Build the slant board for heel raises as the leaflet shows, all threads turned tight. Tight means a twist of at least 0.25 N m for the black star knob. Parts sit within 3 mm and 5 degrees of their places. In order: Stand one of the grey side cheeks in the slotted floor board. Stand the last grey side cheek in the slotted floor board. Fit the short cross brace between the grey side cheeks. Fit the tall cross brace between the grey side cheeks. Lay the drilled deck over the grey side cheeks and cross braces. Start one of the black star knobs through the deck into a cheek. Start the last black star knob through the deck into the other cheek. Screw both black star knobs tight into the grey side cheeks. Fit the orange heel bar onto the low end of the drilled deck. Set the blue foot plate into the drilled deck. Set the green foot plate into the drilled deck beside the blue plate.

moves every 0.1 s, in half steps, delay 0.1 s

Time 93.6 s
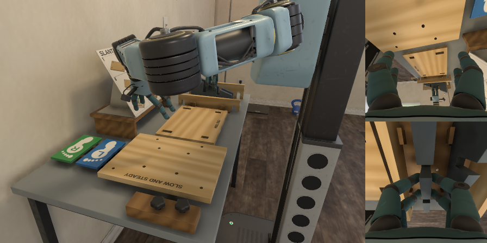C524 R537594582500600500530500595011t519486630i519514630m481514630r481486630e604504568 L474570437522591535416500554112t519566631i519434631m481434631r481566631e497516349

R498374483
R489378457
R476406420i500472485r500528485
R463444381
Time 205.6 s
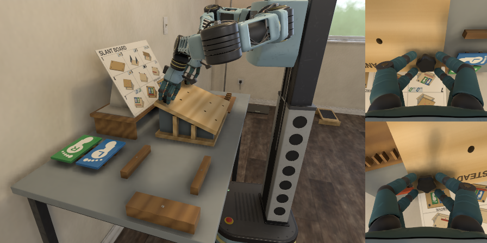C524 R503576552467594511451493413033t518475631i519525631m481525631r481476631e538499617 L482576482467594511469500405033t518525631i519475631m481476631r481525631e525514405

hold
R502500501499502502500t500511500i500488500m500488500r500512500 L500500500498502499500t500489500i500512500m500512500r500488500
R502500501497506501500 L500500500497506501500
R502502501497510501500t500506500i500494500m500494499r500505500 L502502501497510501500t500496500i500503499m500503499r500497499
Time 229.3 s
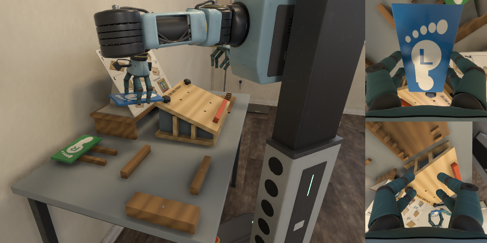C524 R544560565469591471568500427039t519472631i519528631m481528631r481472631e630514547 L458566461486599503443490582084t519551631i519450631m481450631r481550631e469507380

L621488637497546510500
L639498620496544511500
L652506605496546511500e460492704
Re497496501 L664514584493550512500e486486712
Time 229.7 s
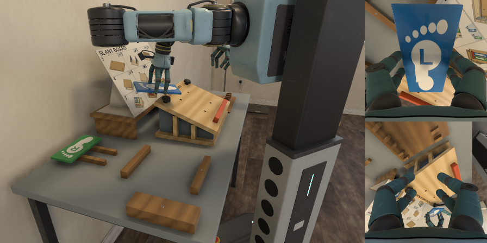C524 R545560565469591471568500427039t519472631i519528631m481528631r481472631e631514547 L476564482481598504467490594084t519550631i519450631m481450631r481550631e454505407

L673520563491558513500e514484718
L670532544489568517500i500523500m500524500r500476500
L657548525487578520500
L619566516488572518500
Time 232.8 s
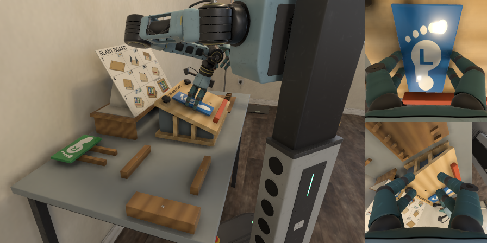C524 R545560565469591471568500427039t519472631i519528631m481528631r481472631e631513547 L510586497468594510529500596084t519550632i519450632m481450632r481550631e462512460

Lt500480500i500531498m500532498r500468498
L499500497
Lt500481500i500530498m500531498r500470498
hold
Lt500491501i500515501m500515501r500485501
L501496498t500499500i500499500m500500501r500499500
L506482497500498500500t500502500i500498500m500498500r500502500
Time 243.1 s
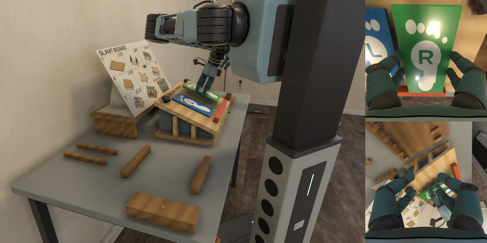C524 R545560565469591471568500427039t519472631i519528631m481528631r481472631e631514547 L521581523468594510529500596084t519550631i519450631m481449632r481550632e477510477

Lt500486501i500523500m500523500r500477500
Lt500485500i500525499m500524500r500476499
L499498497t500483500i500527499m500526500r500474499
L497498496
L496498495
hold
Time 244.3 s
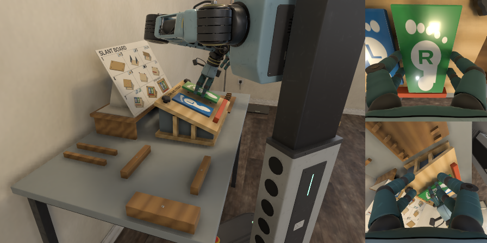C524 R545560565469590471568500427039t519472631i519528631m481528631r481472631e631514547 L520581523468594510529500596084t519550631i519450631m481449632r481550632e476510477

L493516501t500484500i500525499m500524500r500476499
L494514499t500483500i500527499m500526500r500474499
L496514500t500482500i500528499m500527499r500473498
L494516499t500483500r500473499
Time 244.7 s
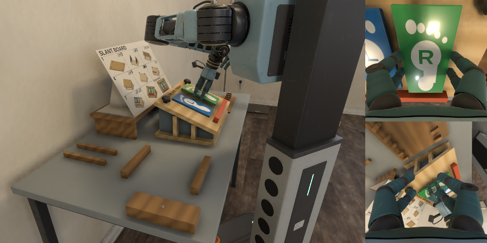C524 R545560565469591471568500427039t519472631i519528631m481528631r481472631e631514547 L519584524468594509529501596084t519550631i519450631m481449632r481550632e476512477

L494518499i500527499m500526500r500474499
Lt500484500i500526499m500525500r500475499
hold
Lt500485501i500525500m500524500r500477500
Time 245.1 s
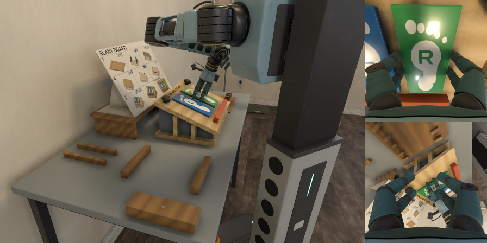C524 R545560565469591471568500427039t519472631i519528631m481528631r481472631e631514547 L518587524468594509529501596084t519550631i519450631m481449632r481549632e476513476

Lt500486501i500522500m500522500r500479500
Li500523500r500478500
Lt500484501i500525500m500524500r500476500
Lt500492501i500513501m500512501r500488501
L501498498t500500499i500499500m500501500r500500499
L504492497t500502500i500498500m500498500r500502500
L506480497t500504500i500496500m500496500r500504500
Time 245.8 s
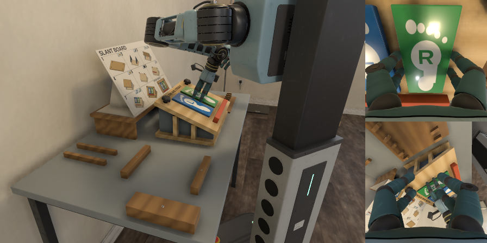C524 R545560565469590471568500427039t519472631i519528631m481528631r481472631e631514547 L518587524468594510529500596087t519551631i519448631m481448631r481551631e476513476

L513458493i500496500m500496500
L521432491t500503500i500497500r500503500
L525406491t500502500m500499500e502454505
Re495496502 L523384492m500499500r500502500e502442505
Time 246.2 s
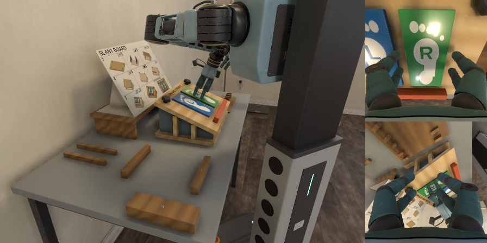C524 R545560565469590471568500427039t519472631i519528631m481528631r481472631e631514547 L520580523468594510529500596094t519555631i519444631m481444631r481555631e476511477

L520382493t500501500
L513392493
L510418494
L505452496
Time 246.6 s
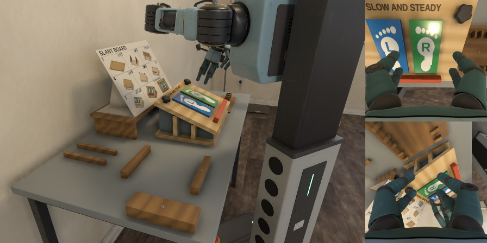C524 R545560565469591471568500427039t519472631i519528631m481528631r481472631e631513547 L524563522468594510530500596096t519556631i519444631m481444631r481556631e477502477

hold
hold
L499498497
hold
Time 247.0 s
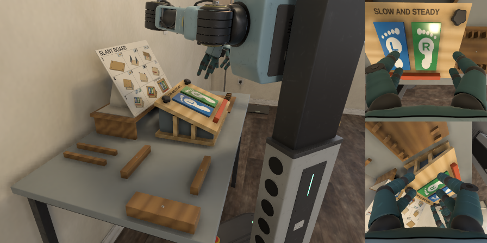C524 R545560565469591471568500427039t519472631i519528631m481528631r481472631e631513547 L524559522468594510529500596096t519556631i519444631m481444631r481556631e477500477

hold
hold
hold
hold
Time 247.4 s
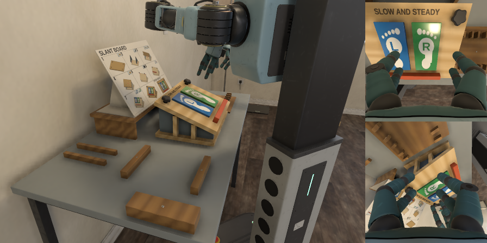C524 R545560565469591471568500427039t519472631i519528631m481528631r481472631e631513547 L524559522468594509529501596096t519556631i519444631m481444631r481556631e477500477

hold
hold
hold
hold
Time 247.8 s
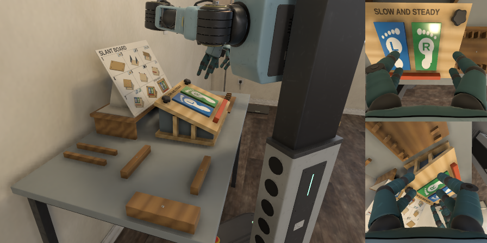C524 R545560565469591471568500427039t519472631i519528631m481528631r481472631e631513547 L524559522468594509529501596096t519556631i519444631m481444631r481556631e477500477

done
